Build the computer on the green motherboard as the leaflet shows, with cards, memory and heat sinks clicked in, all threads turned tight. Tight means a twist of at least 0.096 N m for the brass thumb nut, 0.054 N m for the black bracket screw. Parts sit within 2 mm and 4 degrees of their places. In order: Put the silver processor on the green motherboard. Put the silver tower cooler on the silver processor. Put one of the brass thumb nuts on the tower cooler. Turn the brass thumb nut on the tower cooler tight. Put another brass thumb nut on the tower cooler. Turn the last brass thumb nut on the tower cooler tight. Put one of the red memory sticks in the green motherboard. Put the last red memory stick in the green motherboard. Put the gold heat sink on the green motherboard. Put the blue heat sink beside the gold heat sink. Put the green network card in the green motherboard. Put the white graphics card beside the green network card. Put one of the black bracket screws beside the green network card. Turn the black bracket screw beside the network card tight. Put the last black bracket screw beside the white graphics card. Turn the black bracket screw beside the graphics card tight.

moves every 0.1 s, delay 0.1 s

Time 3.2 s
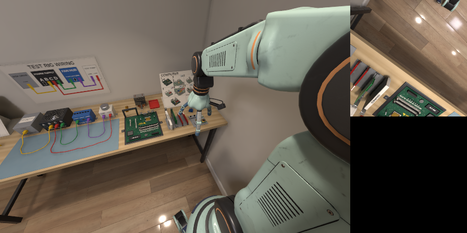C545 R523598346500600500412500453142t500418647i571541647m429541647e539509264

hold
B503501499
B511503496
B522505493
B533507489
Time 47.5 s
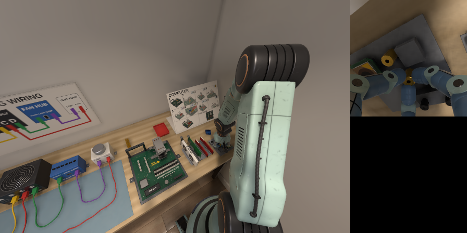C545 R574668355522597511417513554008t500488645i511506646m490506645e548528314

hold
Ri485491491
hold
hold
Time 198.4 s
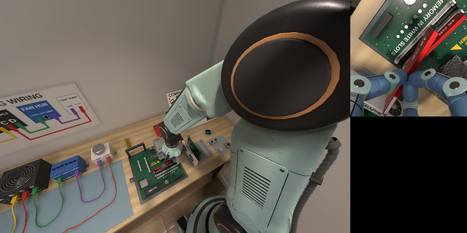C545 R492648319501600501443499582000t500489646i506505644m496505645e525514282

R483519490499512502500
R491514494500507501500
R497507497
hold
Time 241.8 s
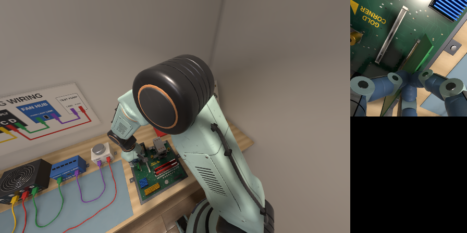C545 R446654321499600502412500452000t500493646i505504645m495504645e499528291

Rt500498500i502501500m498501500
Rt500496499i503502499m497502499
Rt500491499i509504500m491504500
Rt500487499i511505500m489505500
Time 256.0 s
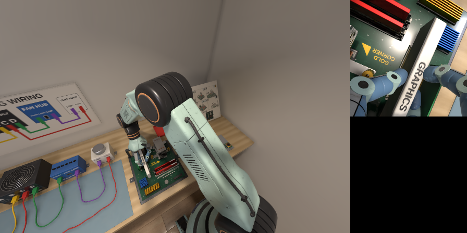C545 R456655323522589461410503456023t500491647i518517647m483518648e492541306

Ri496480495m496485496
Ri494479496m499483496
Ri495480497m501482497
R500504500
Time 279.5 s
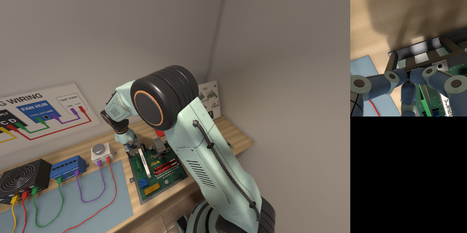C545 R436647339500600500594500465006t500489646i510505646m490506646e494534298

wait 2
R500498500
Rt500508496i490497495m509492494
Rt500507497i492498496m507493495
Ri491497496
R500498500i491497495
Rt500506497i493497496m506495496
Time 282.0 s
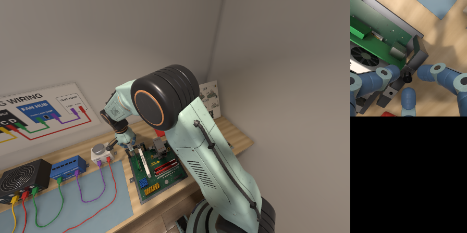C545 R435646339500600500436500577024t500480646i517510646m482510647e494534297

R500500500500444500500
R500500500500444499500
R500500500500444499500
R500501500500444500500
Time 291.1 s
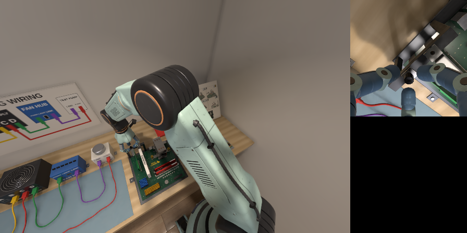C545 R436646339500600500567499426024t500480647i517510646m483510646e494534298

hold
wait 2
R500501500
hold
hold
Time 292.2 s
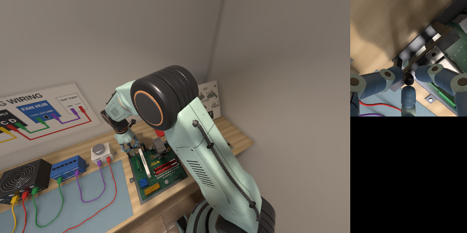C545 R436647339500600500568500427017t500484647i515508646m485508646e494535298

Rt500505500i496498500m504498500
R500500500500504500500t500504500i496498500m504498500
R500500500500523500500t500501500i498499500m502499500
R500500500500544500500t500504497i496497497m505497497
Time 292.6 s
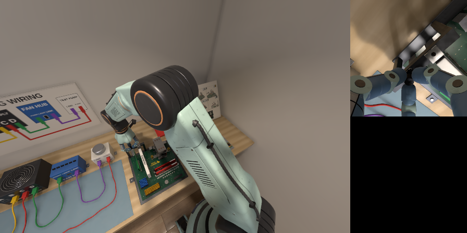C545 R436647339500600500557500418009t500488647i511506647m489507647e494535298

R500500500500553500500t500508495i490495494m510494494
R500500500501554500500t500511494i487494492m513491492
R500500500501556500500m512492492
R500499500500555500500i487495493m511491493
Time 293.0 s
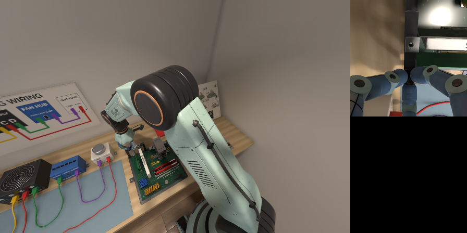C545 R436647339500600500491500400007t500490646i511505646m490507646e494534298

R500499500500556500500i486496493
R500499500500556500500
R499499500500556500500
R499499500500555500500
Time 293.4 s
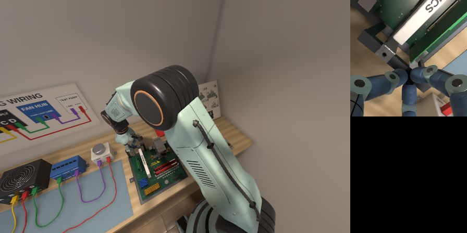C545 R436647339500600500419500441006t500490646i511505646m490506646e494534298

R499499500500555500500
R499499501500556500500
R499499501500556500500
R499499501500556501500
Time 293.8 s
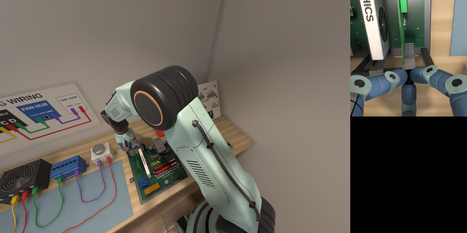C545 R436647339501600500402501519006t500490646i511505646m490506646e494535298

R499499501501556501500
R499499501501556500500i486497493m510492493
R499499501500556500500
R499499502500555500500
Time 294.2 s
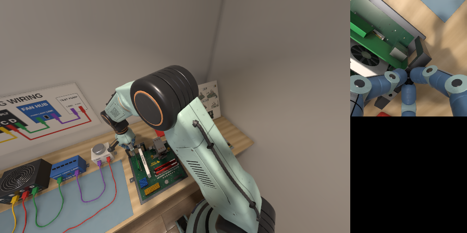C545 R436647339501600500448500585006t500489646i511505646m490506646e494534298

R500499502500556500500
R500499502500555500500
R500499502501557500500
R500499501501556500500
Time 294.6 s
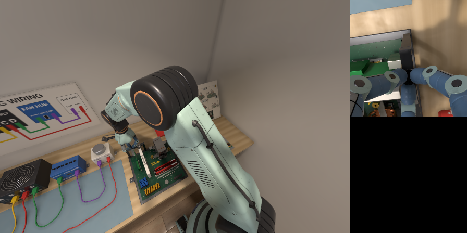C545 R436647339501600500538500593006t500489646i510505646m490505646e494535298

R500499501501556501500
R500499501500556500500
R501499501500555500500
R501499501500556500500
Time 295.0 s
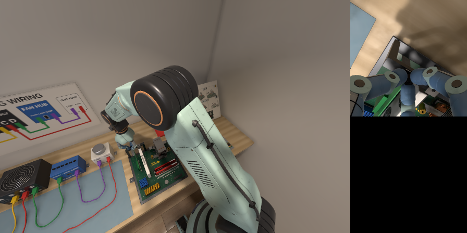C545 R436647339500600500594500534007t500489646i509506645m489505646e494535298

R500499501501556500500
R500499500500552500500
R500499500500533500500i489496493m512492492
R500499500500512500500
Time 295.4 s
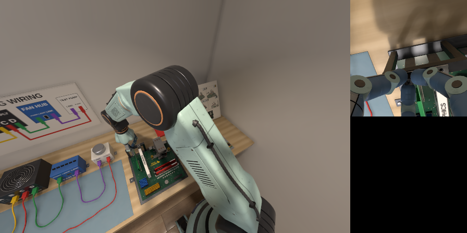C545 R436647339500600500594500466007t500490646i509506645m489506646e494535298

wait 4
Rt500509496i489494494m512491492
R501498500
hold
hold
R500498500t500507496i492496495m510494494
R500497500500497500500t500502499i497499499m503498499
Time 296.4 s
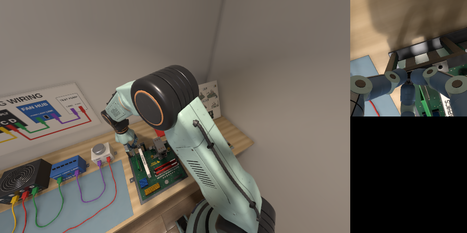C545 R436647339500600500594500465007t500489646i510506645m489505646e494534298

R500497500500477500500t500499500i501501500m499501500
R500498500500456500500t500497500i503501500m497502500
R500499500500447500500t500495500i505502500m496503500
R500500500500445500500t500491500i506503501m495504500
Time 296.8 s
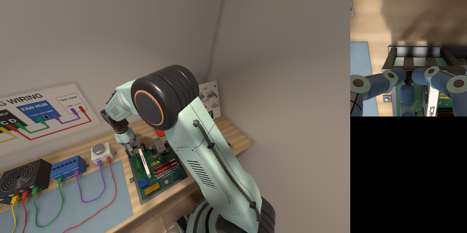C545 R436646339500600500600500508012t500487647i511507646m486507646e494534298

R500500500500444500500t500494500m497503500
R500500500500445500500
R500500500500445500500
R501500500500444500500i501500500
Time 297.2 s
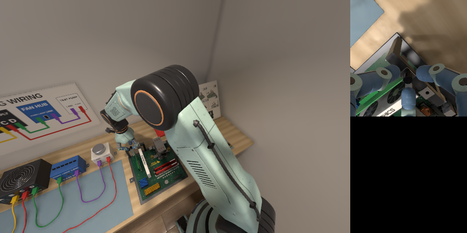C545 R436646339500600500561500579023t500480647i516510646m483510646e494534298

R501500500500444500500
R500500500500444500500
R500500500500443500500
R500500500500444500500
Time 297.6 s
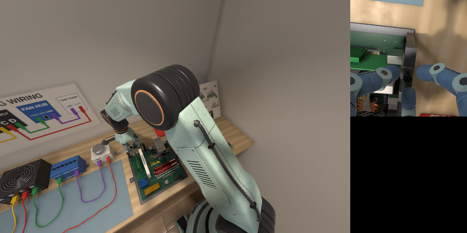C545 R436646339500600500472500596023t500480647i517510646m483510646e494534297

R500500500500444499500
R500500500500445499500
R500500500499444500500
R500500500499444500500
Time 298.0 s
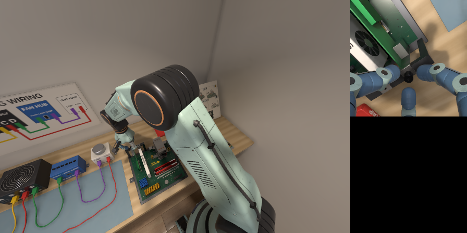C545 R436646339500600500415500552023t500480647i517510646m483510646e494534297

R500500500500445500500
R499500500500445500500
R500500500500445500500
R500500500500445500500
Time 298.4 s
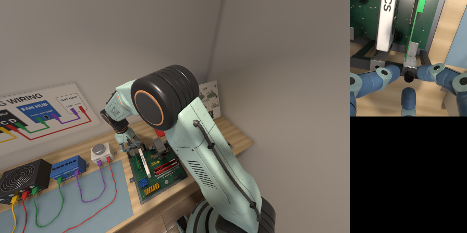C545 R436646339500600500407500462023t500480647i517510646m483510646e494534298

R500500500500445500500
R500500500500445500500
R500500500500444500500
R500500500500448500500
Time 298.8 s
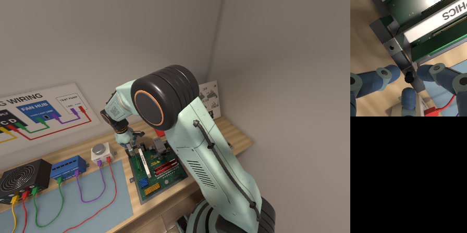C545 R436646339500600500456500410023t500480647i517510646m483510646e494534298

R500500500500467500500
hold
hold
R500500500500500500500
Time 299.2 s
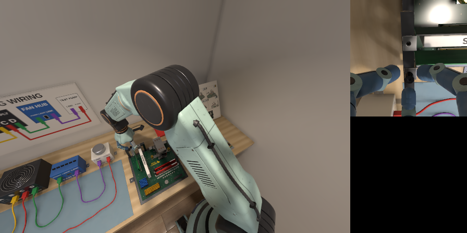C545 R436646339500600500494500400023t500480647i517510646m483510646e494534298

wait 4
R500501500
hold
hold
hold
R500501500t500505500i496498500m504498500
R500502500
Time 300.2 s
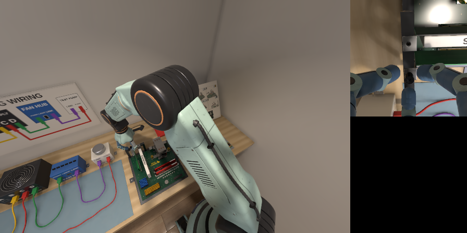C545 R436646339500600500494500400022t500481647i516509647m483510646e494534298

Rt500505500i496498500m504498500
Rt500505500i496497500m504497500
Rt500505500i496497500m504497500
R500500500500504500500t500504500i496497500m504497500
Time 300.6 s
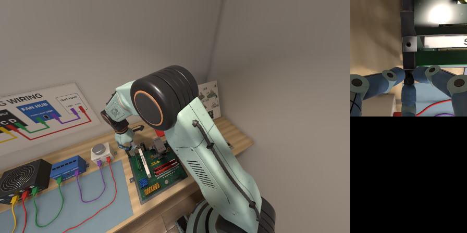C545 R436647339500600500494500400011t500487647i512507647m488507647e494535298

R500500500500521500500t500502499i497498498m503499498
R500500500500540500500t500506496i491495494m508495495
R500500500500549500500t500511493i485493490m513492491
R499500500500551500500t500513493i482492489m516490490
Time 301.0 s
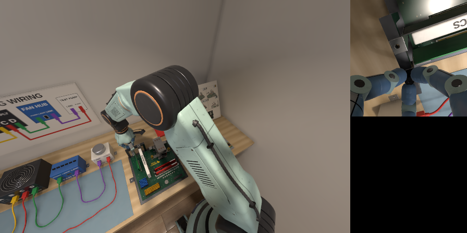C545 R436647339500600500455500411007t500489646i511505646m490506646e494535298

R499499500500552500500
R499499500500551500500m514491490
R499499500500552500500
R499499500501551500500
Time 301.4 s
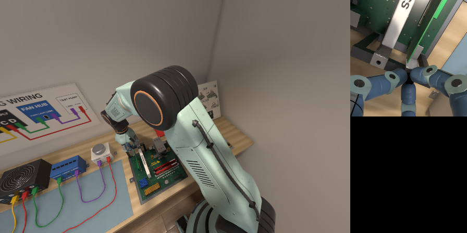C545 R436647339500600500403500477006t500489646i511505646m490505645e494535298

R499499500501551500500
R499499500500552500500
R499499501500551500500
R499499501500551500500
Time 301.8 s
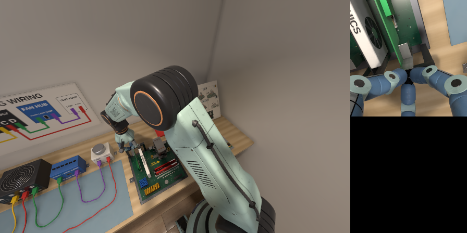C545 R436647339501600500410501543006t500489646i511504646m490505645e494535298

R499499501500551501500
R499499501501552501500
R499499501501551500500
R499499501500552500500
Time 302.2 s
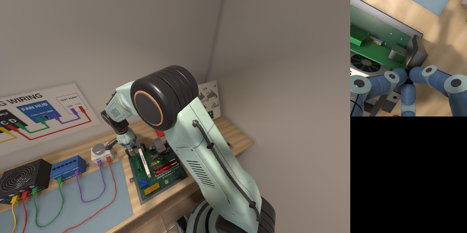C545 R436647339500600500465500594006t500489646i511503646m490506645e494535298

R499499501500552500500t500513493i482496490m513490491
R499499501500551500500
R500499501501552500500
R500499501501549500500i483499492m511485491
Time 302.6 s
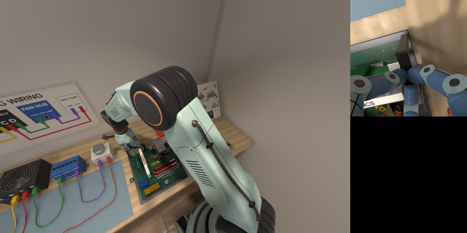C545 R436647339501600500540500592006t500489646i510501645m492509645e494535298

R500499501500529500500i483501492m510483491
R501499501500511500500i483503492
Ri484504493m510481490
hold
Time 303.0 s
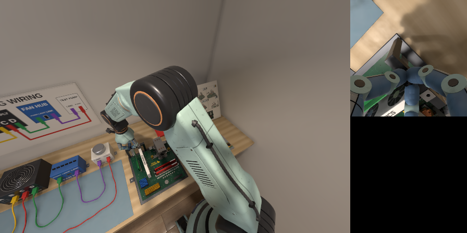C545 R435647339501600500571500571005t500490646i509500645m492510646e494535298

Rt500510495i489499495m510488493
R501498499t500504498i496499498m503495498
R501498499500497500500t500499500i501499500m499501500
R501498500500487500500t500497500i503500500m497502500
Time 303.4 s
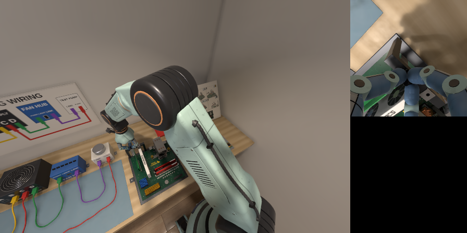C545 R435647339500600500570500571007t500488646i510502645m491510646e494535298

R501499500500476500500t500496499i504501499m496502499
R500499500500470500500t500493499i507506500m493502500
R500500500500471500500t500494500i506507501m495500501
R500500500500482500500i504506502m496499501
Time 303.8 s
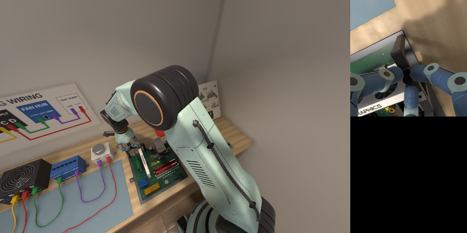C545 R435646339500600500542500591019t500482646i515505645m486512646e494534298

hold
Rm499499500
hold
Rt500504500i495498500m504497500
R500501499m504497500
Rt500504500i495498500m504497500
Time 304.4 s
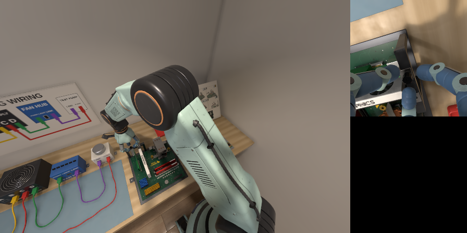C545 R436646339500600500532500595022t500480646i517509647m484510646e494534298

Rt500504500i495498500m504497500
Rt500504500i495497500m504498500
Rt500504500m504498500
Rt500504500i499499499m500500499
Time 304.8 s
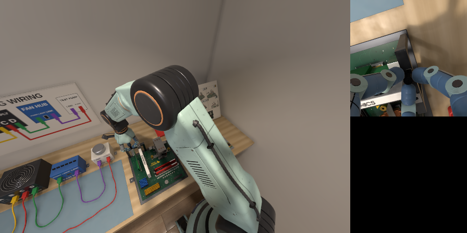C545 R436646339500600500532500595010t500486646i510506647m489507647e494534298

Rt500508496i488493493m512493493
R500501500500501500500t500516490i478487484m522487484
R500500500500506500500t500522485i471483476m530483476
R500500500500511500500m529484477
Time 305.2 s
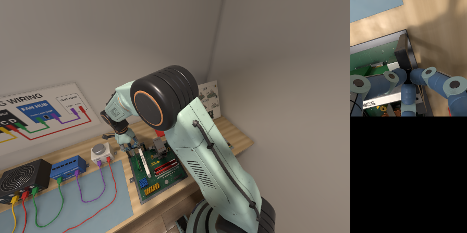C545 R436647339500600500534500594006t500489646i509505646m490506646e494534298

R500499500500514500500m528484478
R500499500500515500500t500520487
R500499500500515500500i472485477
R500499500500515500500
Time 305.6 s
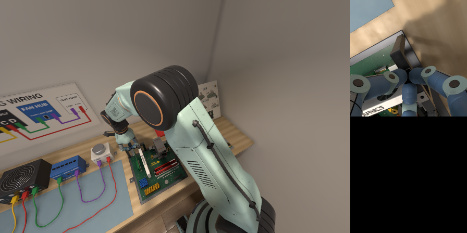C545 R436647339501600500553500585005t500489645i509504646m492506646e494535298

R500499500500515500500
R499499500500515500500i470488477m524482479
R499499500500515500500
R500499500500515500500
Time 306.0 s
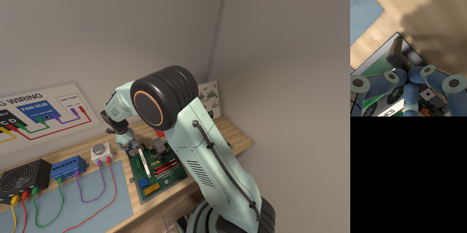C545 R436647339501600500571500571005t500489645i510502646m493508645e494535298

R500499500500515500500t500518489i472491481m521481482
R500499500500514500500t500514492i477495486m515482487
R500499500500514500500i476496486
R500499500500514500500i476497486m514481486
